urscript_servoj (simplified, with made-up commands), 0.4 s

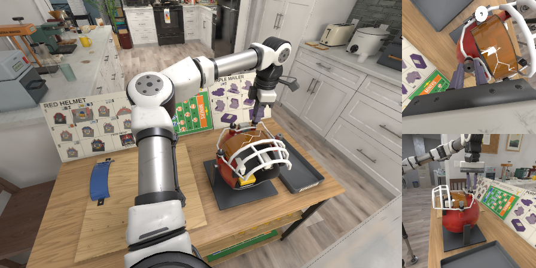R joints 7 110 89 81 70 94 29, 610 -435 321, 0 0 -100, -88 47 0, 22. Torso joints 682. Base. Head -25 43. Camera 245 -35 699, 66 -31 -68, -43 -90 0
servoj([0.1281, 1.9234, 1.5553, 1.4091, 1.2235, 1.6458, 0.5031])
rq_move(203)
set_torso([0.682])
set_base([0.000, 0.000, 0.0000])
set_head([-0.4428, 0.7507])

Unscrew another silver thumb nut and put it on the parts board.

servoj([0.1250, 1.9586, 1.5908, 1.4157, 1.1907, 1.6114, -0.4479])
rq_move(254)
set_head([-0.4456, 0.7504])
